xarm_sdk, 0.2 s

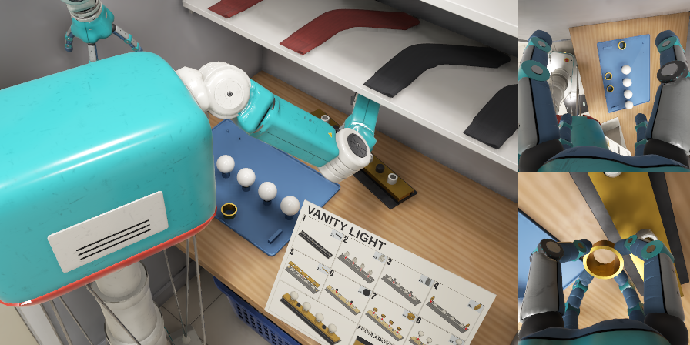R 86 -727 91, 8 3 -100, -94 -33 -8, 37, tips 0 -26 122, 25 0 122, 0 24 122, -25 0 122. L 272 -141 510, 32 -19 -93, 78 -50 37, 126, tips 0 73 123, 73 0 123, 0 -73 123, -73 0 123. Base. Camera -698 70 1157, 58 -36 -73, -51 -86 2
right.set_servo_cartesian([86.3, -727.4, 91.3, -175.3, 0.1, -70.8])
right.set_gripper_position(247)
right.move_thumb(0.0, -26.0, 122.3)
right.move_index(24.9, 0.0, 121.8)
right.move_middle(0.0, 24.0, 121.7)
right.move_ring(-24.8, 0.0, 122.1)
left.set_servo_cartesian([271.5, -140.8, 510.1, 158.2, -0.9, 57.6])
left.set_gripper_position(850)
left.move_thumb(0.0, 72.7, 123.1)
left.move_index(72.8, 0.0, 123.1)
left.move_middle(0.0, -72.8, 123.1)
left.move_ring(-72.8, 0.0, 123.1)
base.move(0.0, 0.0, 0.0)

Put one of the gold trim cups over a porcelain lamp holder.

right.set_servo_cartesian([62.9, -742.8, 90.2, -175.8, 0.0, -79.8])
right.set_gripper_position(147)
right.move_thumb(0.0, -18.1, 119.4)
right.move_index(11.4, 0.0, 116.6)
right.move_middle(0.0, 10.9, 116.4)
right.move_ring(-10.6, 0.0, 116.7)
left.set_servo_cartesian([271.7, -140.8, 510.0, 158.3, -0.8, 57.6])
